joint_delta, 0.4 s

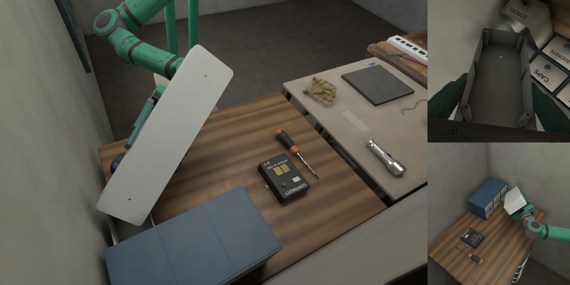R joints 93 62 -102 124 -24 -67 49, 647 -359 175, 82 -57 -5, 46 71 -53, 102. Camera 955 -360 613, -55 25 -80, 35 94 6

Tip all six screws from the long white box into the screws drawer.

R444444481443341422510494
